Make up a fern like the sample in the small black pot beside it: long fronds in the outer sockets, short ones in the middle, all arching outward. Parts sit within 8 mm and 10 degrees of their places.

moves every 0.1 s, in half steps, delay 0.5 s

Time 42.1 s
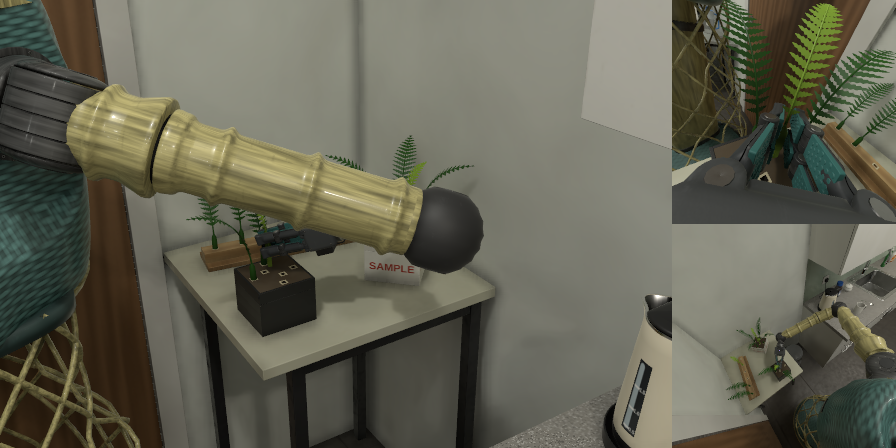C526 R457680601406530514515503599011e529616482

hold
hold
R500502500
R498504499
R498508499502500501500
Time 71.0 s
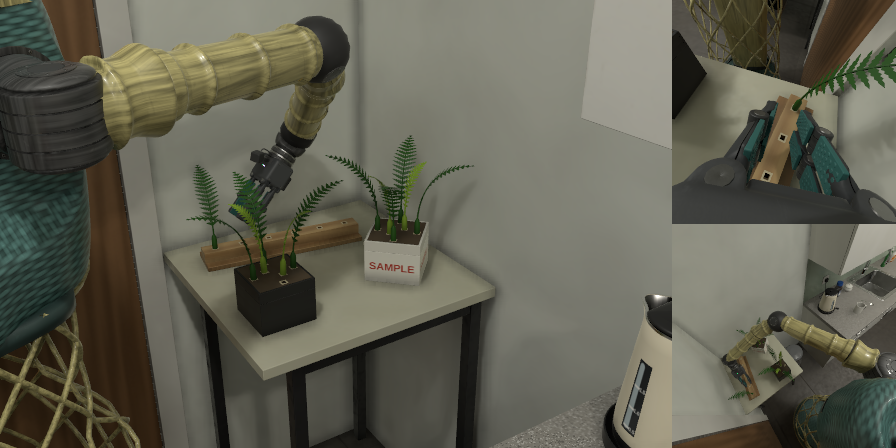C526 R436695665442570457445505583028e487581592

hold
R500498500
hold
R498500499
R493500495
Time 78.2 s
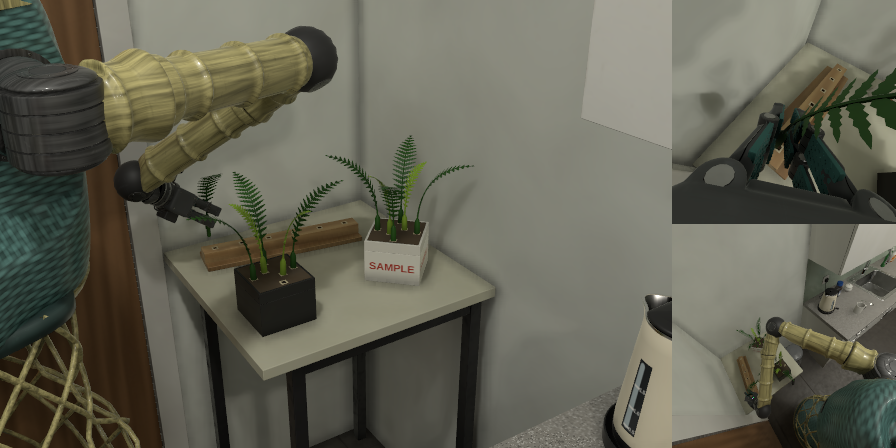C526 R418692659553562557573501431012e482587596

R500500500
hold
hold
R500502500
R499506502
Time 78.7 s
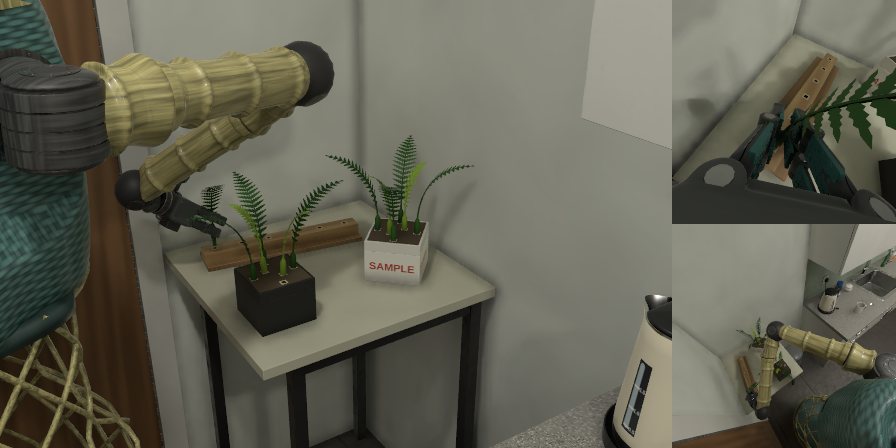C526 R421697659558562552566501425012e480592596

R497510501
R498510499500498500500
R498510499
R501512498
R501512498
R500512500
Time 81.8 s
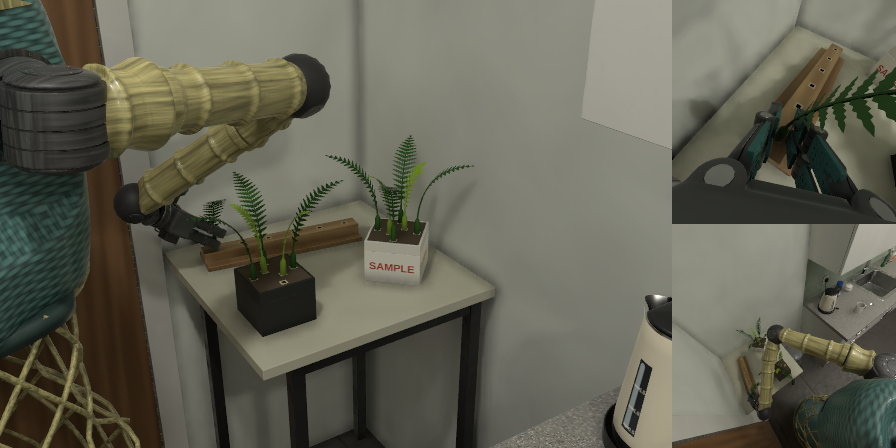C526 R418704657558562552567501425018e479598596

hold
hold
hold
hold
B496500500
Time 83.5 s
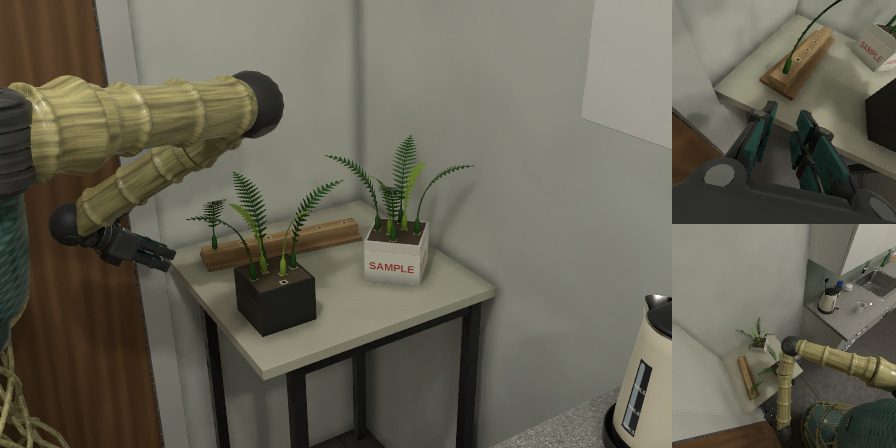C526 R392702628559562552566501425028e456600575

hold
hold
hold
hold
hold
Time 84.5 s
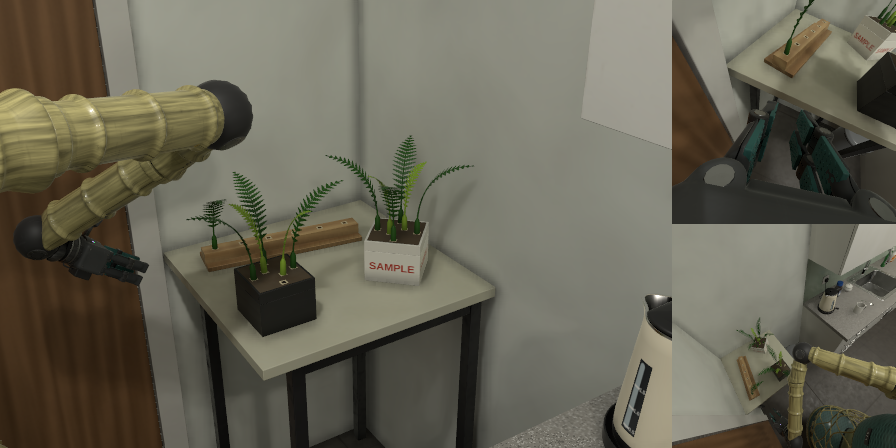C526 R382702617559562552566501425028e446600563

R571502585533502463500e451510526
R567506581533502463500
R561510570531500469500
R550512553526498476500
R541512539520498480500e482544497
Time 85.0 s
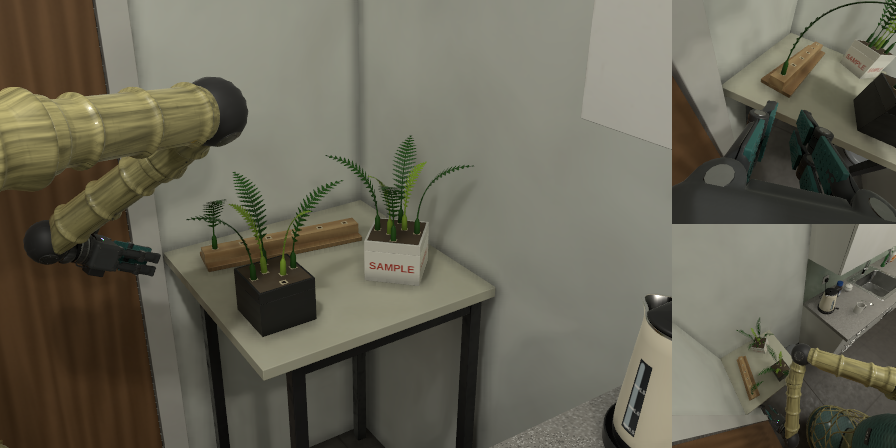C526 R387701623564551557566501425028e443599566

R526508527514500486500e495542490
R516508515507500492500e504532489
R509504505e505516493
hold
hold
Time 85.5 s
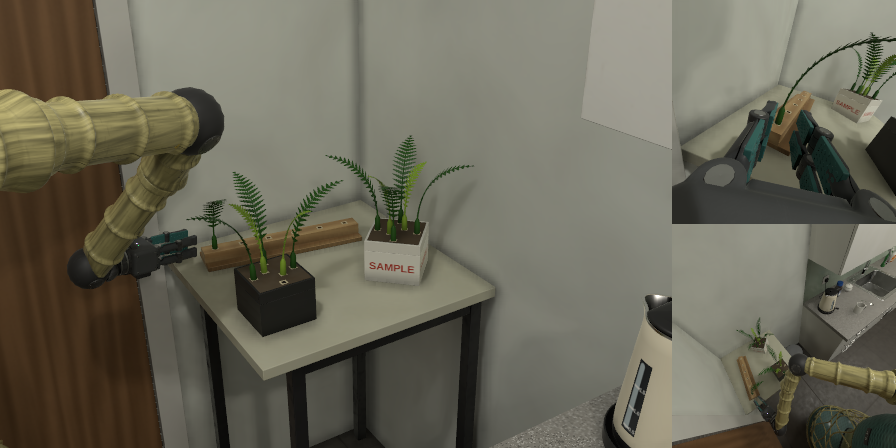C526 R407703646575509566566503425028e432606570

hold
hold
hold
R508502507501496498500
R517506517501494498500
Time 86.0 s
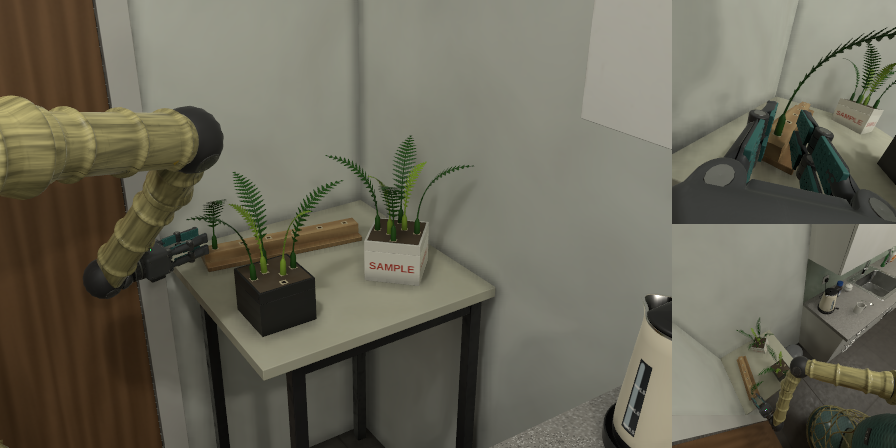C526 R411704650575499566566503425028e432613568

R526508523501494498500
R528506523
R521504519
R514502514500498500494
R508502507
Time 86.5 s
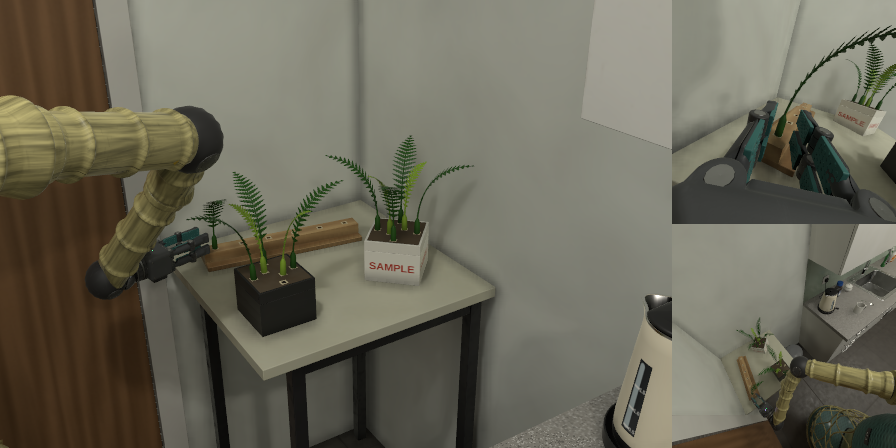C526 R412705651574498567568503426028e432613568

hold
R502500501
R502498501500500500478
R500498500
hold
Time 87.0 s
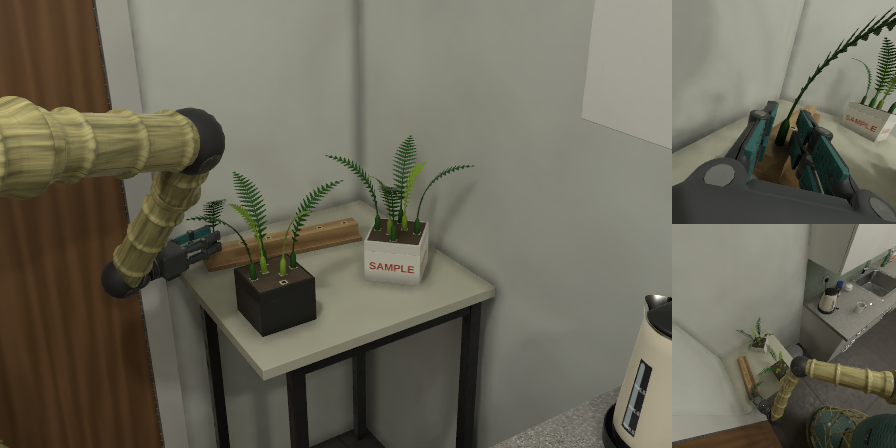C526 R417706657572497569569503428023e433613568

hold
hold
R500494500
R500486500
R501474498
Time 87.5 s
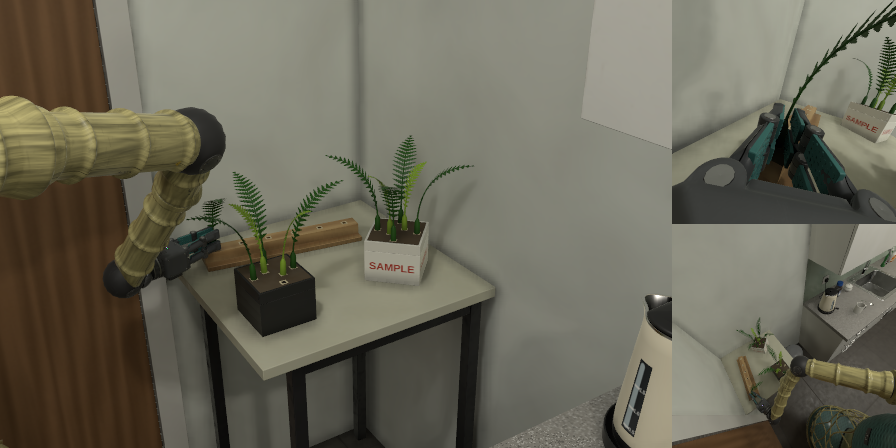C526 R418706657572498569570503428012e433613568

R499466497
R499470497
R500478500
hold
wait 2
R498498499
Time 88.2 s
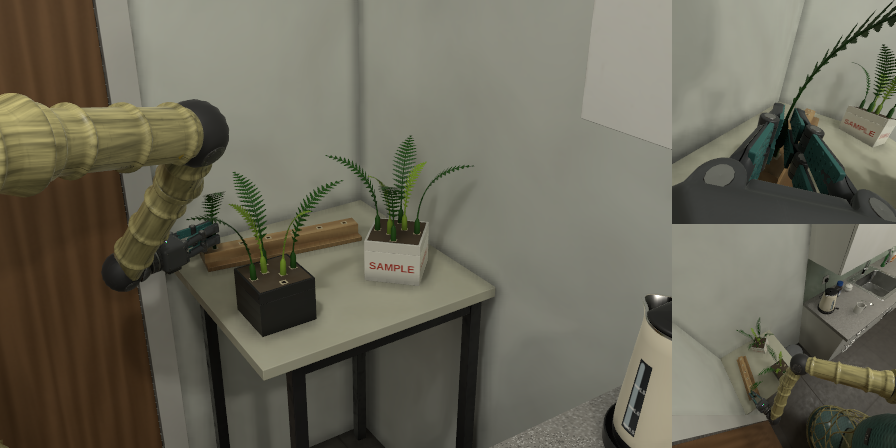C526 R418701657572498570570503428012e435609568

hold
R498490493497500501500
R497478486497500503500
R495458474496500505500e525454497
R495440462493500506500e534434494
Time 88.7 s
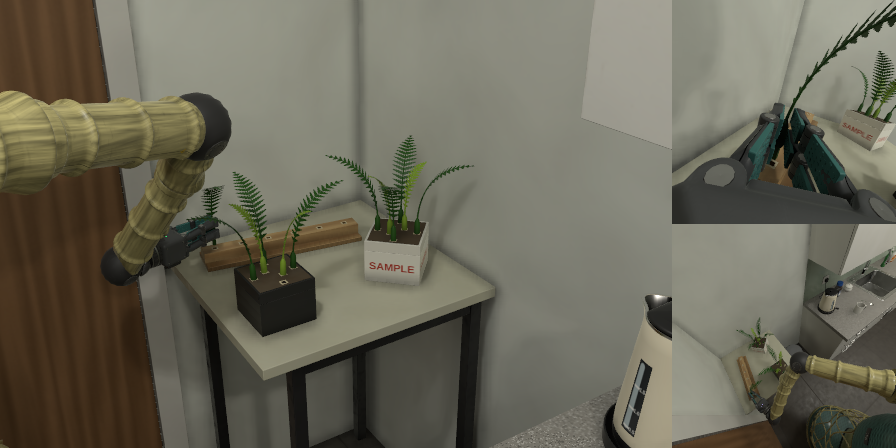C526 R418698657572497569569503428012e436607568

R500420451493498508500e551416483
R503406441492498510500e556404476
R512400434490498509500
R517400432492496510500
R528402432493496508500
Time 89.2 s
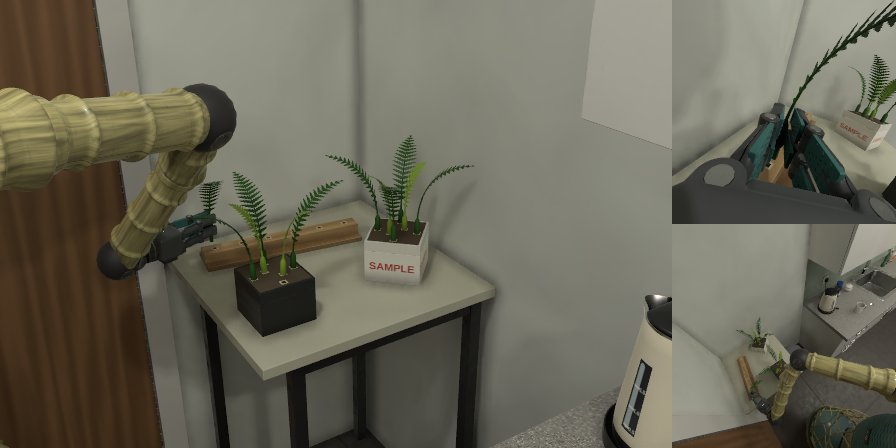C526 R417693653572501570570503428012e439601568

R539406431493494508500e565396435
R550416429495492507500
R560424427495490507500
R570436422496488505500
R578450418499486504500e567422386
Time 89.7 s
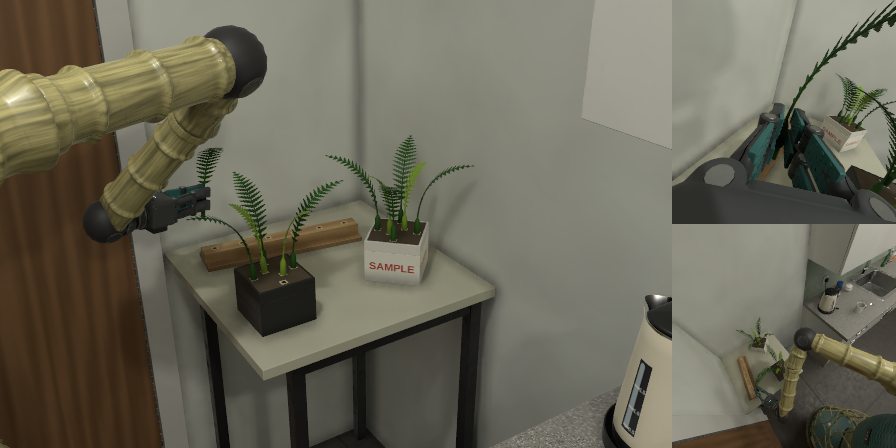C526 R419669637568513572572503431012e456575559

R582472414499486502500e561438384
R583492412500486500500e556458386
R576514413501486496500e552486398
R567534419504488495500e544510418
R556554427505494493500e534538449
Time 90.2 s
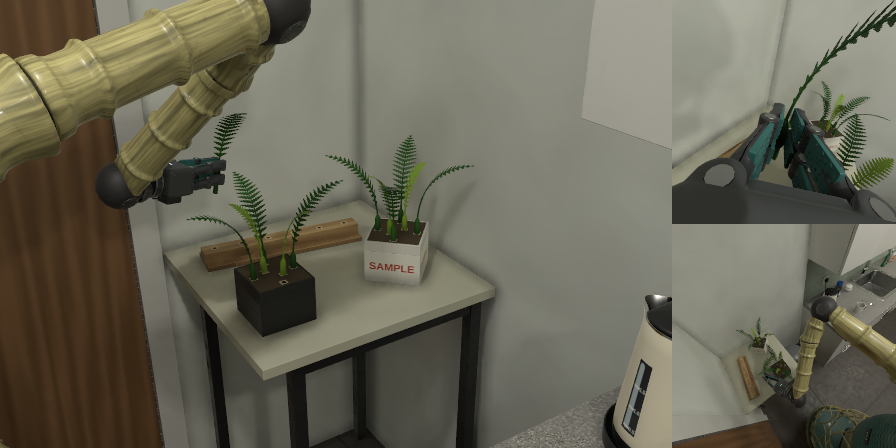C526 R433647617560522577578504438012e475549536

R546570441507498492500e529562475
R533582457510502491500e521586502
R524592471511508489500e513606522
R515594489511512487500e500622540
R509588504512514490500
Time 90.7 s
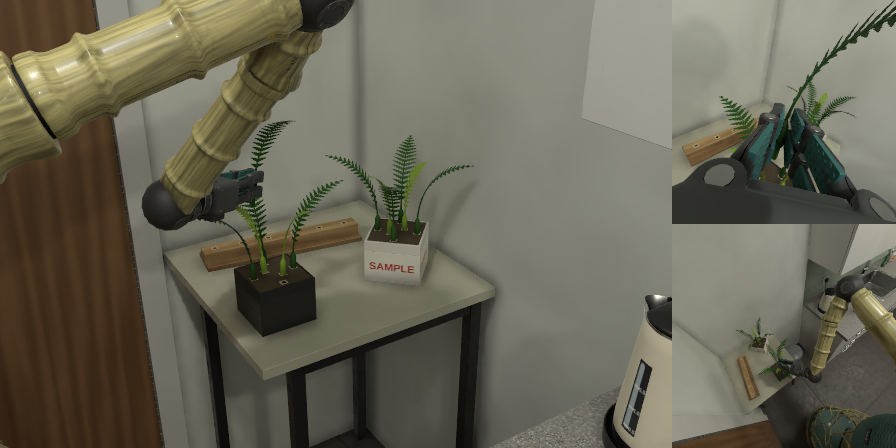C526 R454647593550520585586504449012e490541508

R502574511510514491500
R499556513507512492500e501596498
R500534511506508496500e504572484
R502518505503504497500
R500508504
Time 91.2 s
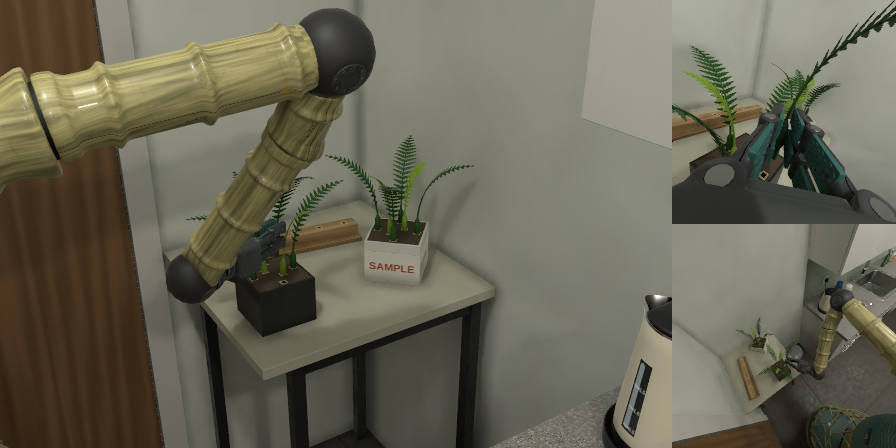C526 R463669583554507584584501446012e494565509

R499504504
hold
hold
hold
hold
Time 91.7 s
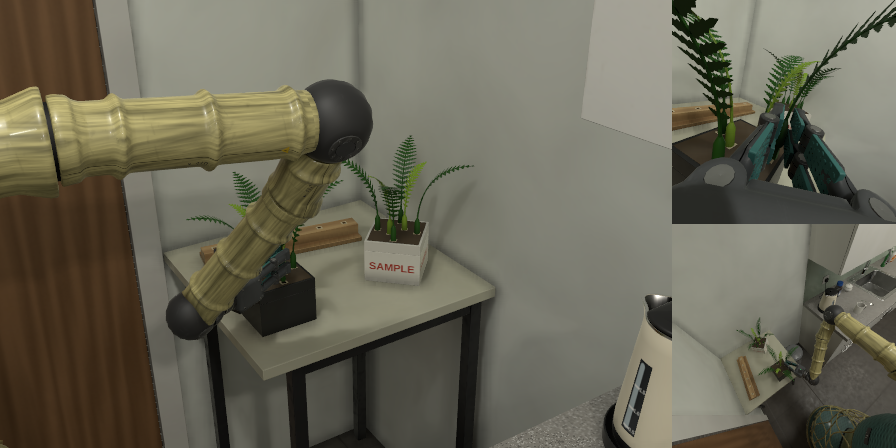C526 R464683586562498579579500438012e494587511

hold
R497498501500502500500
hold
hold
R497500501
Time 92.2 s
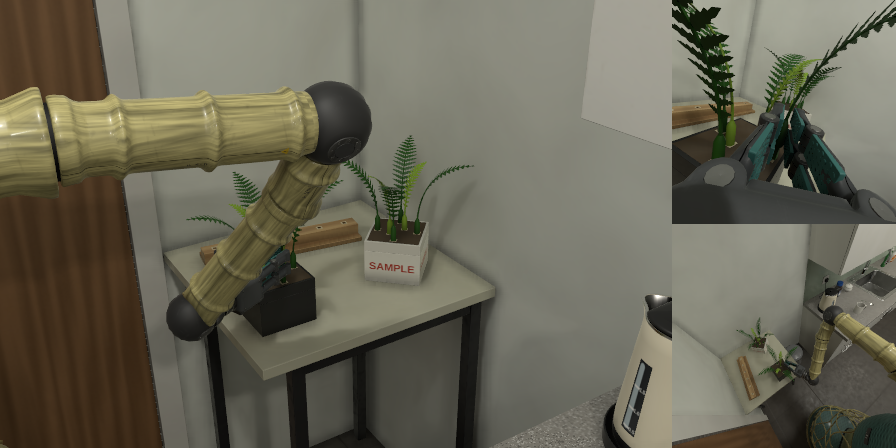C526 R464683586562498579579500438012e494587512

R498500506
R499502508501502503500
R500506506
R499510502
R498510499
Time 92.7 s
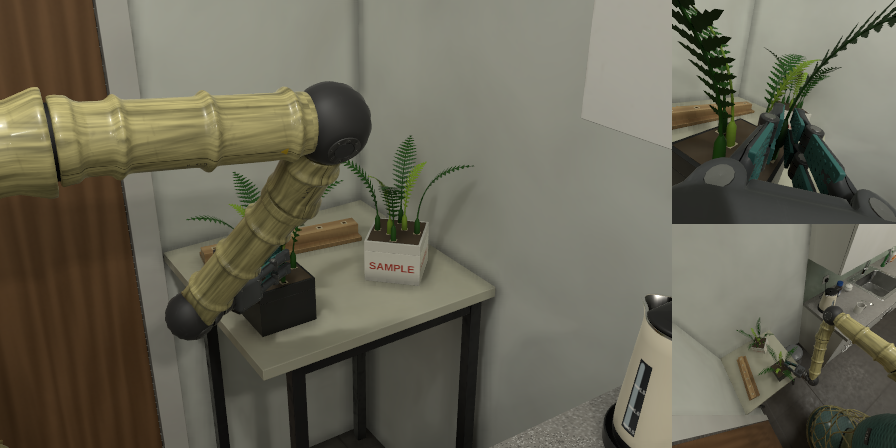C526 R464683586562498578578500438012e493588512

R498510499
R498512499
R498496499500500500500
R498490499
hold
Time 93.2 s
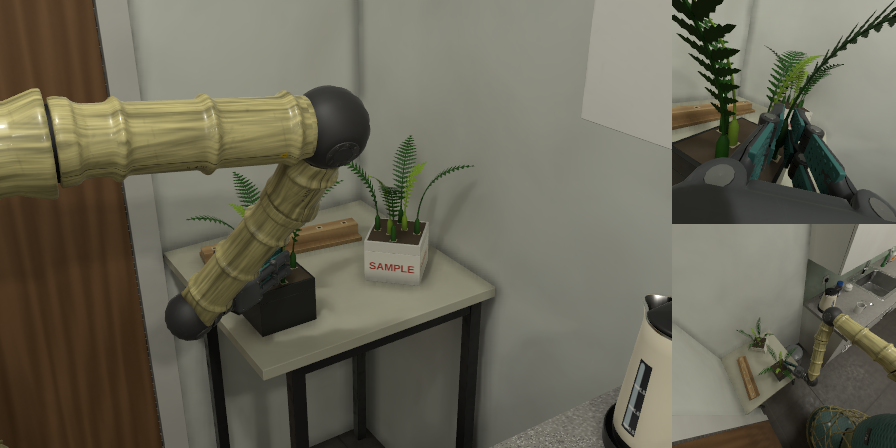C526 R464685587563498577577501437012e493589512

hold
hold
hold
R496500499
R496504499
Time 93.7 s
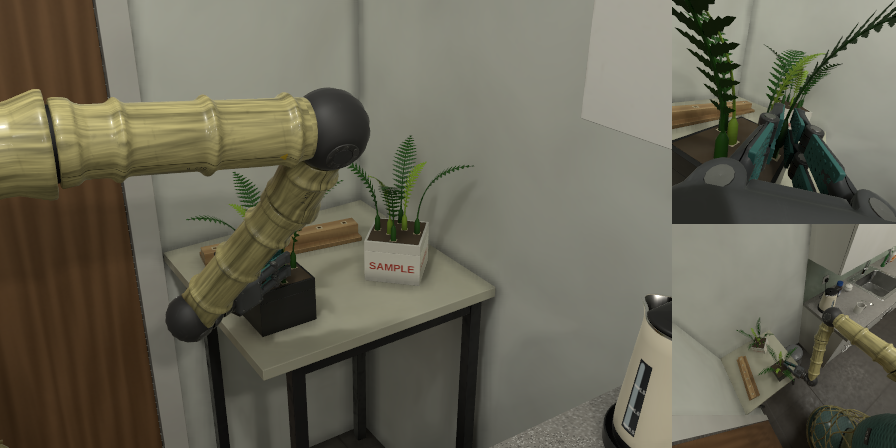C526 R464685587563498577577501437012e493590512

R496510499497500501500
R496512499
R496512499
R494512498
R494512498
R494514498
R494510498
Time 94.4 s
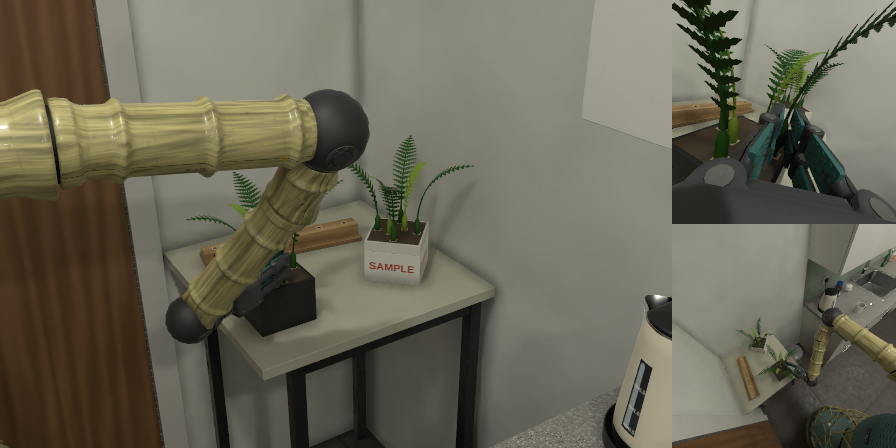C526 R464686588563498577577501437012e493591513

hold
hold
R498498499500500500500
hold
hold
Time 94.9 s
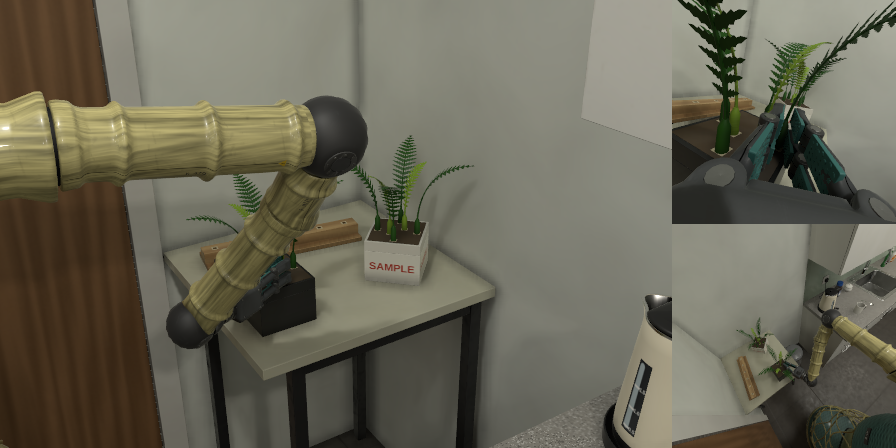C526 R464689588564498577577500436012e492593513

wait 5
R500500500500500500510
R500500500500500500506
hold
hold
hold
R492498493e502504494
R484498485499500502500e508512479
R476496474e514520464
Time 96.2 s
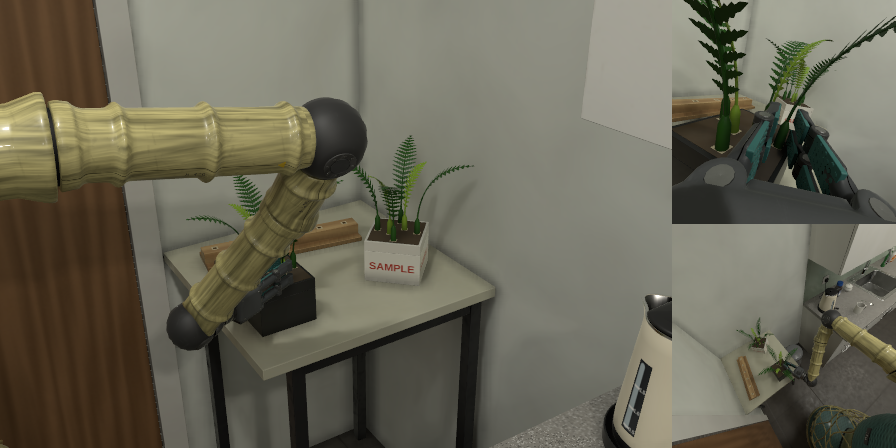C526 R464690588564498577577500436021e492594513

R470492461499498502540e514516464
R468488454500488500540e518508451
R474484450501478498540e526498433
R483480438503470497500
R490480426503462497500
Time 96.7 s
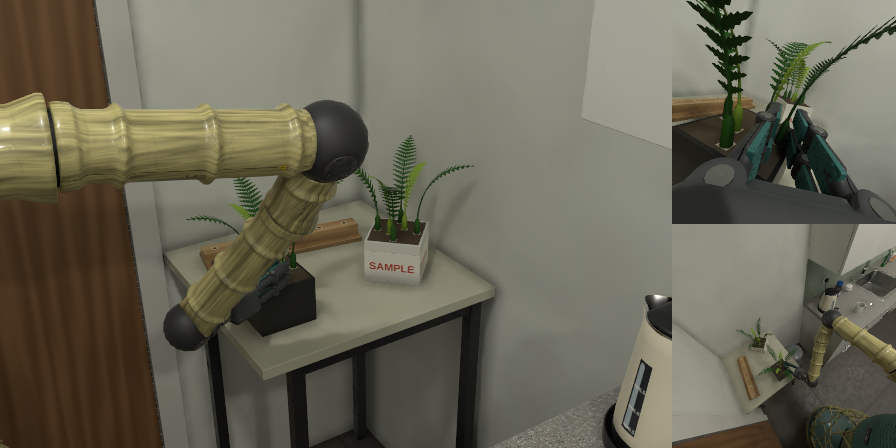C526 R462689586564499577577501436018e493595511

R502484422501460498500
R515488422498464499500
R519490432498470499500
R521494446497474501500e508450469
R516496463499482502500
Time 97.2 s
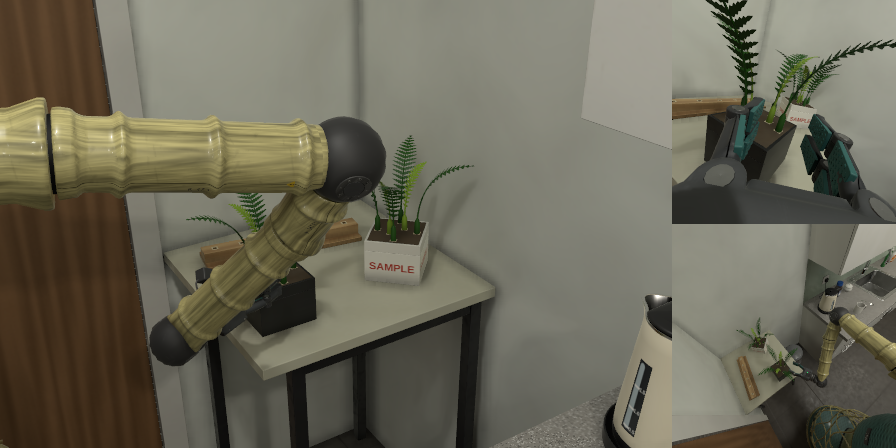C526 R455686573552498585585501448060e499595497

R510498478500490500500
R506498489500494500500
hold
hold
hold
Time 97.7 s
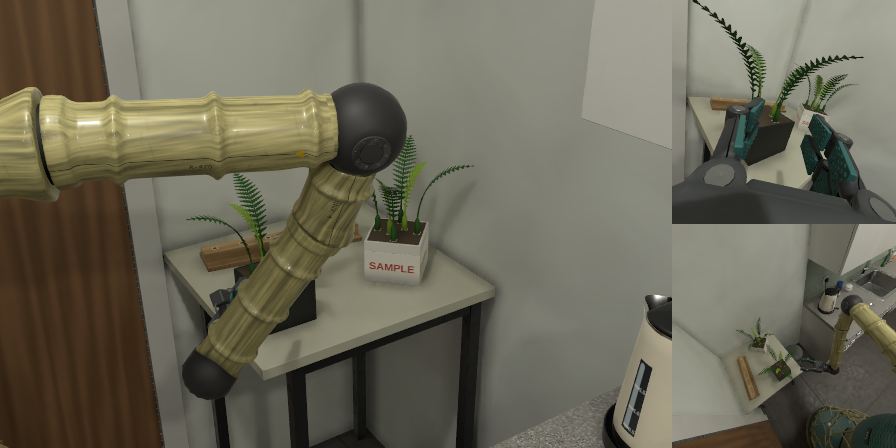C526 R458683553523499597597501477060e504579483

hold
hold
hold
hold
hold
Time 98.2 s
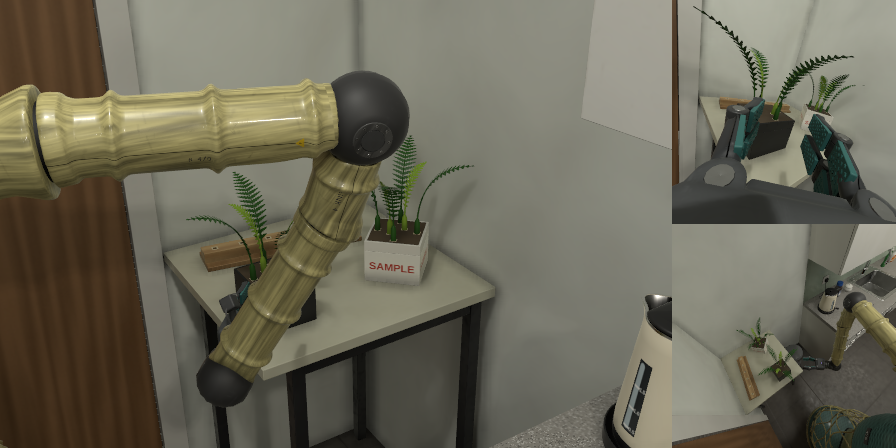C526 R460682550518499598598501482060e504576481

hold
hold
hold
hold
hold
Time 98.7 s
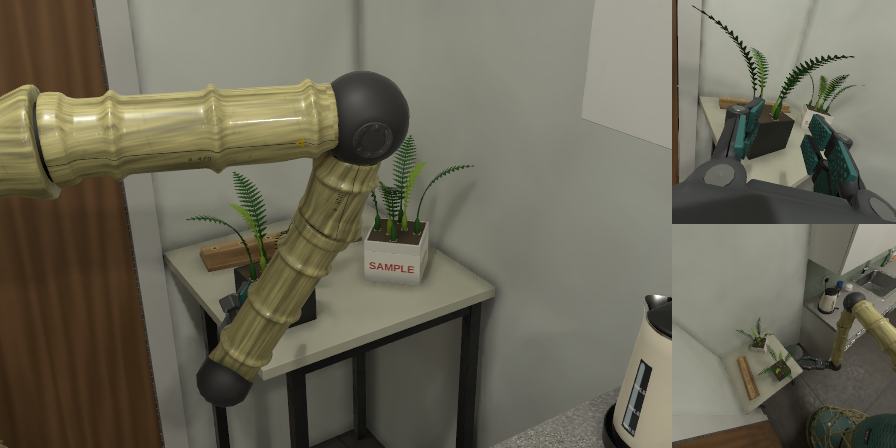C526 R460682550518499598598501482060e504576481

hold
hold
hold
hold
hold
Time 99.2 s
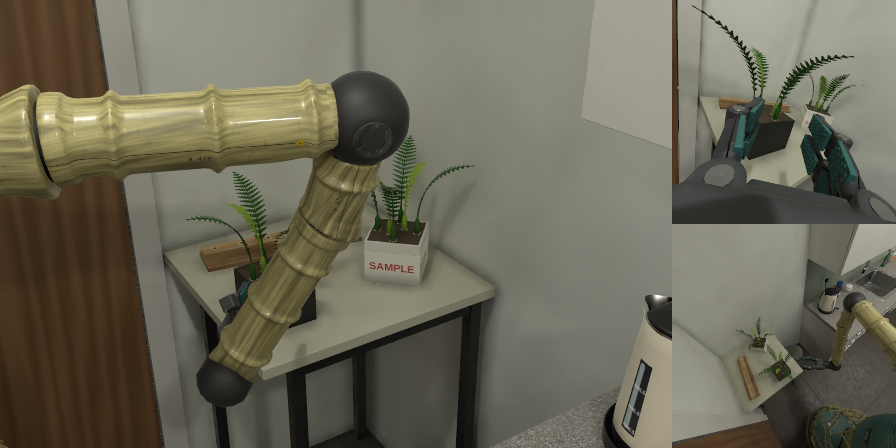C526 R460682550518499598598501482060e504576481

done
